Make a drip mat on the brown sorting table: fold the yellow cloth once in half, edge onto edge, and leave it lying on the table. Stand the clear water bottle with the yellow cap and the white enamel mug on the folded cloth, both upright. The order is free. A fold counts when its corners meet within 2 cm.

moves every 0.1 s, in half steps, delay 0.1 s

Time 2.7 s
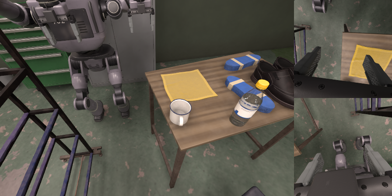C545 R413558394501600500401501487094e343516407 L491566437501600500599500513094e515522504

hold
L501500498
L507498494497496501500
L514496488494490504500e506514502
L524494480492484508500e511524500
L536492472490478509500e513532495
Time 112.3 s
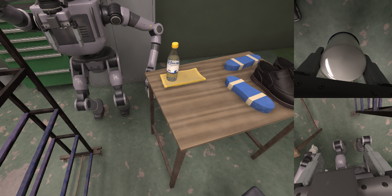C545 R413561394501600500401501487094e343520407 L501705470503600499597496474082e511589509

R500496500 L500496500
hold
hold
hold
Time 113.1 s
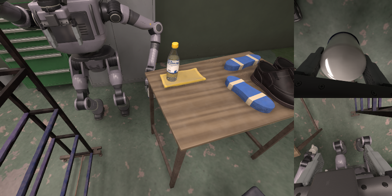C545 R413561394501600500401501487094e343519407 L501704470503600499597497474082e509590512

Le459530545
L501498498499500497500e452532545
Le448534541
Le442538538
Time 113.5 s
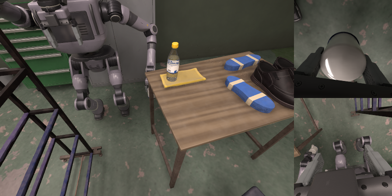C545 R413561394501600500401501487094e343519407 L501704469504600498597496474082e499597521

L502500501e436540533
Le431540524
L502498501e427540517
Le425542511
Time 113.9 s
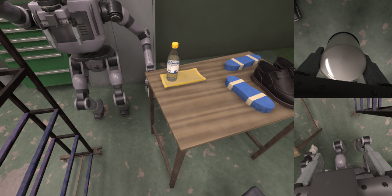C545 R413561394501600500401501487094e343519407 L501704470504600499597496474082e484606527

Le423542502
L501500498e423540493
L502500501e424538484
Le424536478
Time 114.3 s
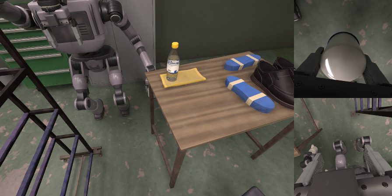C545 R413561394501600500401501487094e343519407 L502704470503600499597496474082e467615526

Le426534470
Le429530463
Le434526456
L500500500e457516468
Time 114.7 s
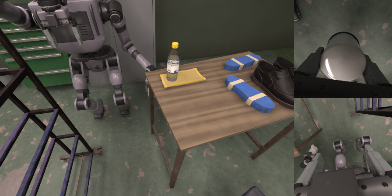C545 R413561394501600500401501487094e343519407 L501704470503600498597496474082e455621520

hold
hold
L504496500499500497500
L522484505501496494500
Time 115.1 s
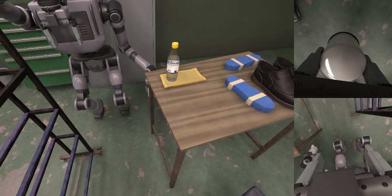C545 R413561394501600500401501487094e343519407 L501704470504600499597496474082e449623516

L541470511503492488500
L561456515503488484500
L572446520502486481500
L574440525500488480500
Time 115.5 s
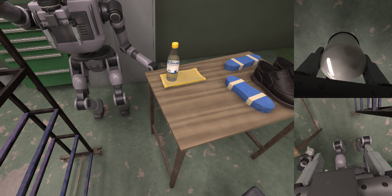C545 R413561394501600500401501487094e343519407 L512696472514599500597487481082e451622517

L578436527500488480500e515494511
L573436527499488482500
L571436527496488483500
L571432528496488485500
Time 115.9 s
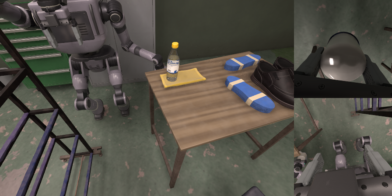C545 R413561394501600500401501487094e343519407 L528682478527596502596473490082e455621520

L566432529497488488500
L567430527496490489500
L565432526494490489500
L565430526493490491500
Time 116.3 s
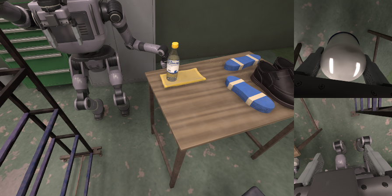C545 R413561394501600500401501487094e343519407 L544667485536593501593464500082e462618523

L561428524494490493500e540488502
L560426522493492495500e545488498
L559426519493492497500
L559424515493492497500
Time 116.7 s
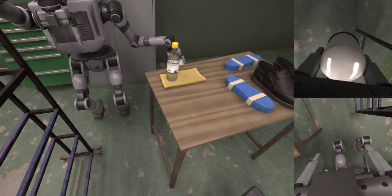C545 R413561394501600500401501487094e343519407 L559649491540591498591460509082e474614524

L558422512494492499500
L556422507494492504500
L555422498493492506500
L553422488493492506500
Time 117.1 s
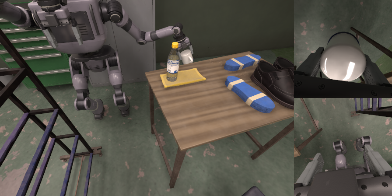C545 R413561394501600500401501487094e343519407 L570634492539592496591462516082e484609523

L549424478493492510500
L545426463495494515500
L539432449497494516500
L530444435498496519500
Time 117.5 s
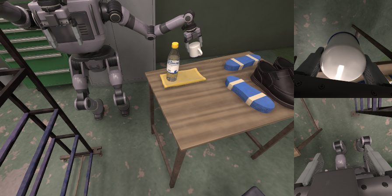C545 R413561394501600500401501487094e343519407 L582616484529596494594473523082e506594513

L523456423501496522500
L515468415504496521500
L510480413503498519500
L504492425502498516500
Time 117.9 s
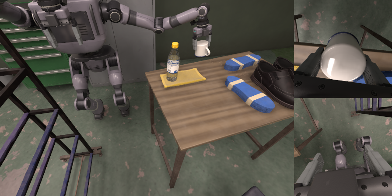C545 R413561394501600500401501487094e343519407 L585609466512599497596489526082e518578500

L499500436503500514500
L497506446502500512500e518442469
L500510461501500507500
L498514469500500504500
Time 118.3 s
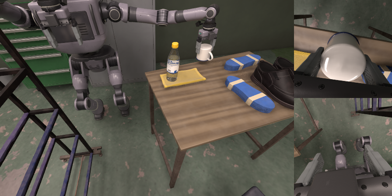C545 R413561394501600500401501487094e343519407 L585609455504600500596497526082e522566492

L499514473500500504500
L500518480
L500518485501500503500
L500514491
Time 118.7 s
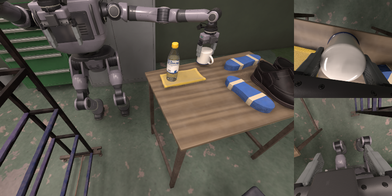C545 R413561394501600500401501487094e343519407 L585613451501600500596499527082e523565487

hold
L498500499
hold
hold
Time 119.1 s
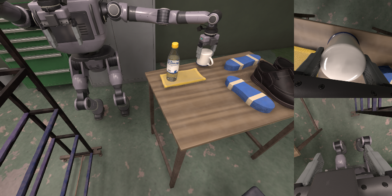C545 R413561394501600500401501487094e343519407 L585614450501600500596499527082e523565486

hold
L500504500
L500508500
L500510500
L500510500
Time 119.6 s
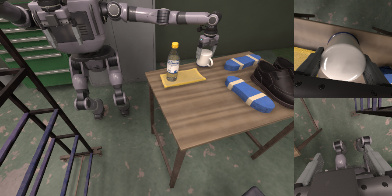C545 R413561394501600500401501487094e343519407 L585615450501600500596499527082e523566486

L500510500
L501510498
L501510498
L500510500
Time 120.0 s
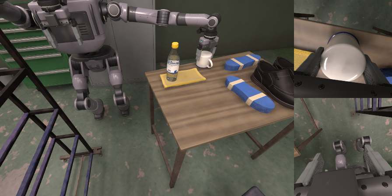C545 R413561394501600500401501487094e343519407 L585618450501600500596499527082e522566486

L500510500
L500498500
hold
hold
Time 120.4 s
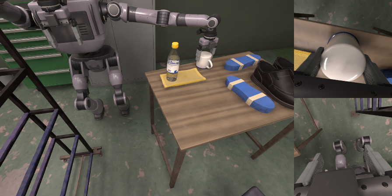C545 R413561394501600500401501487094e343519407 L585618450501600500596499527082e522567486

hold
hold
hold
L500500500500500500512
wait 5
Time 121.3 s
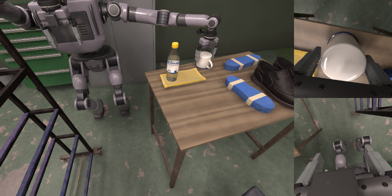C545 R413561394501600500401501487094e343519407 L585618450501600500596499527094e522567486

hold
L500502500494500499500
L500504500486500496500
L499502497485500495500e497510538
L500500496482500497500
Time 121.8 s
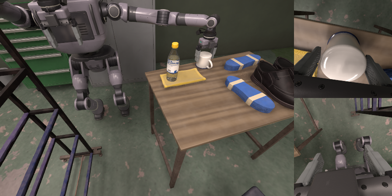C545 R413561394501600500401501487094e343519407 L585619450502600495596499527094e522567490

L500502496476500494500
L502500496471500492500
L503498497469500491500
L504498495471500492500
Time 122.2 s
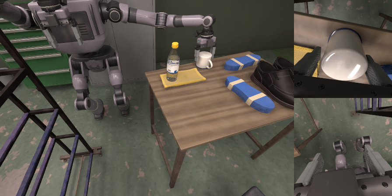C545 R413561394501600500401501487094e343519407 L585619449507597475596500527094e519577499

L502498494471500492500
L502498496471500492500
L502500496471500492500
L502498494470500494500
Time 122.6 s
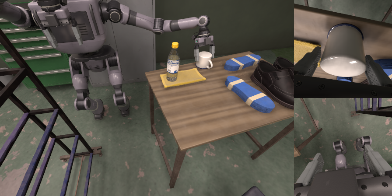C545 R413561394501600500401501487094e343519407 L586619448513589456596499527094e515584503

L501498494470500494500
L502498496471500492500
L501498498471498492500
L502498496471498492500
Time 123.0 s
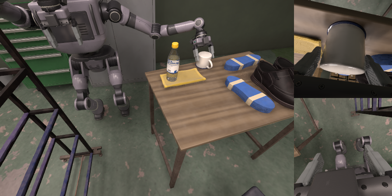C545 R413561394501600500401501487094e343519407 L586618447518574435596500527094e509595505

L502500496471500492500
L501500498471500492500
L501498498471500492500
L501498498471500492500
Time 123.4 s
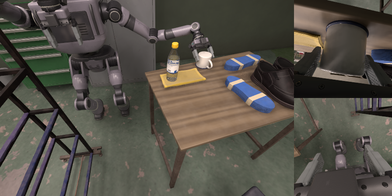C545 R413561394501600500401501487094e343519407 L586618446523556421596500527094e504602504

L501500498471500492500
L500502500471500492500
L500504500469500491500
L501504498471500492500
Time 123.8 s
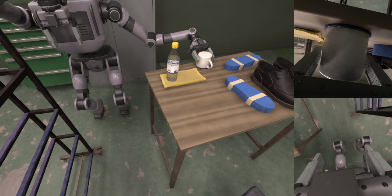C545 R413561394501600500401501487094e343519407 L586618446526535410596499527094e500606500

L501506498471500492500
L501504498471500492500
L501506498471500492500
L502506496471500492500
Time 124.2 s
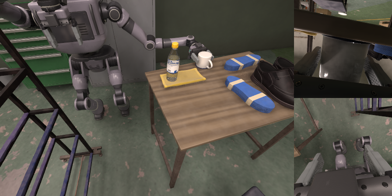C545 R413561394501600500401501487094e343519407 L587619446527512404596499527094e500608495

L502504496471500492500
L502502496475500493500
L502500496486500496500
hold
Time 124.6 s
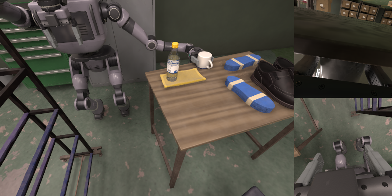C545 R413561394501600500401501487094e343519407 L587620445527493404596499527094e502606492

L500500500
hold
hold
L500500500500500500460
L500500500500500500460
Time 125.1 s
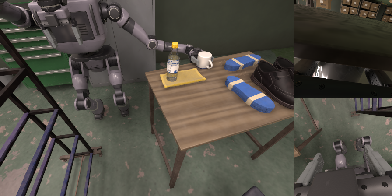C545 R413561394501600500401501487094e343519407 L587620445527491404596499527094e503605492

L500500500500500500460
L500500500500500500460
L500500500500500500490
L500486500498502510490
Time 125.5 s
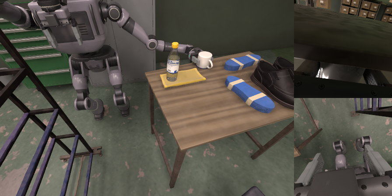C545 R413561394501600500401501487094e343519407 L587620445527491404596499527083e503605492

L498468499496502520490
L496460498493502527500
L494464498490502533500
L496470498489504535500
